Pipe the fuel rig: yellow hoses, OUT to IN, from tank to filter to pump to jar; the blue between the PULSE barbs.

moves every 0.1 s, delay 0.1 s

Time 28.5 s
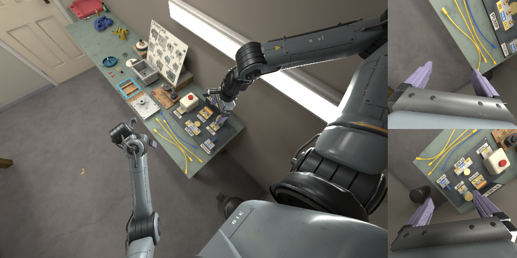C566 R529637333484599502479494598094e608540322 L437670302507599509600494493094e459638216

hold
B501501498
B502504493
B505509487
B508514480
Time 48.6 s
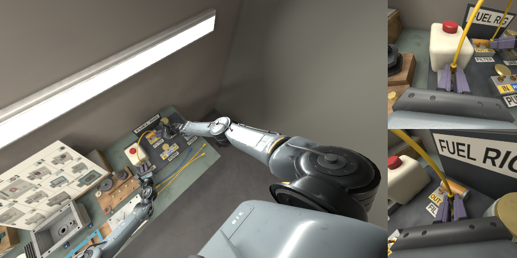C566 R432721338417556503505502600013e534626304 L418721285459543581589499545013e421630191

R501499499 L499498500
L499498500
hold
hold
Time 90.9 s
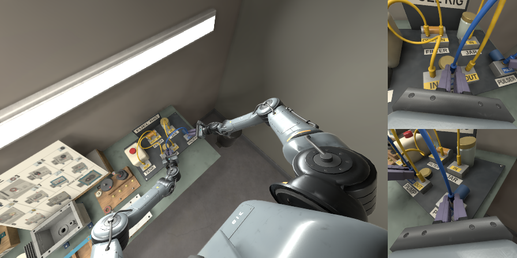C566 R491721339416554505506500600013e584616320 L457721309470554579593500536013e436629215

hold
hold
hold
R502502500500500500500
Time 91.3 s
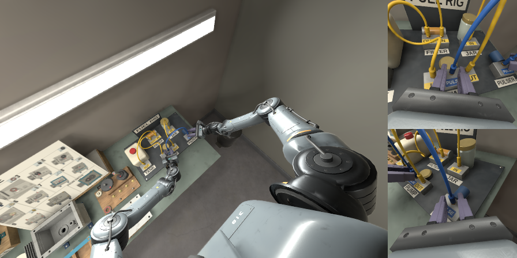C566 R491720339416554505506500600028e584616321 L457720309469554578593500537028e436629215

hold
R504498500 L501498496
R509494499 L504494491
R518490499 L508489481
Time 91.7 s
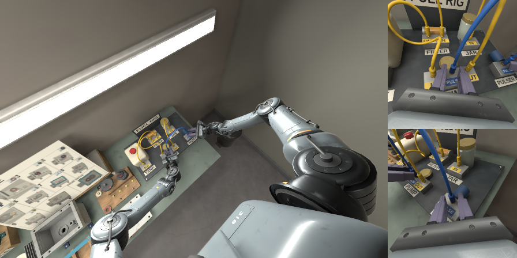C566 R492720339416554505506500600028e585616321 L457720309469554578593500537028e435628215

R527485498 L514484470e485500485
R532482498500500500540 L519483463500500500540e488508476
R531483497500500500540 L523484460500500500540e495513473
R524485498500500500540 L519485466500500501540e500513477
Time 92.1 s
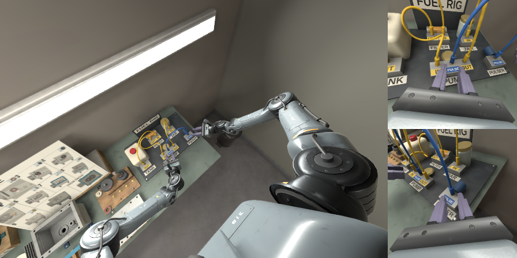C566 R503713339416554506506500600028e595608322 L463714297470554578593500536028e429629209

R515488499500500501540 L511488478501500501540e502510482
R507493500500500501540 L505492490501500500540e502506489
R502497500500500500540 L502497496500500500540e501503495
R500499500500499500531 L500499500500500500527
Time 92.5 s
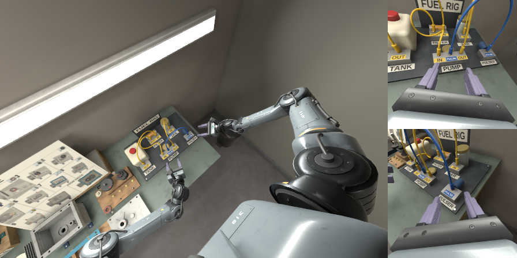C566 R510708338416554506507500600063e602603322 L469708286470554578593500536067e429633201

L500500500
hold
hold
hold
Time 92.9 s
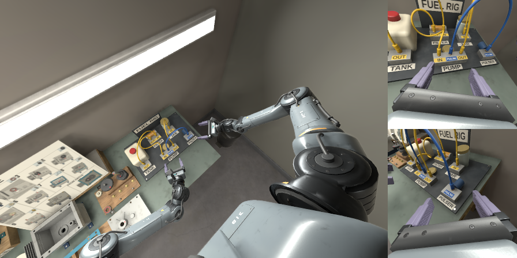C566 R510708338416554505506500600094e602602322 L469708286470554578593500536090e429633200

hold
hold
hold
hold
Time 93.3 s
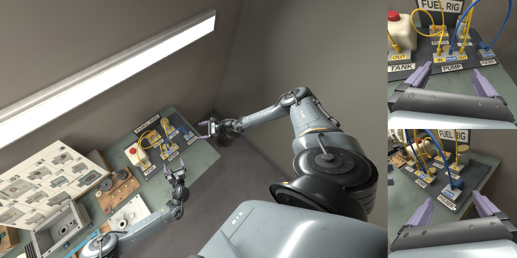C566 R510708338416554505506500600094e602603322 L469708286470554578593500536094e429633200

hold
hold
hold
hold
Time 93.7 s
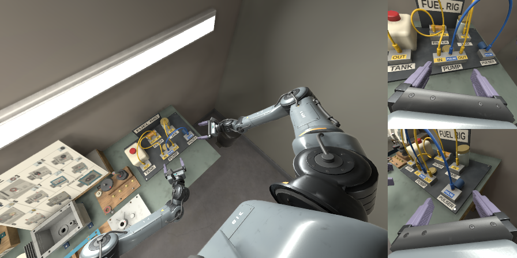C566 R510708338416554505506500600094e602603322 L469708286470554578593500536094e429633200

done
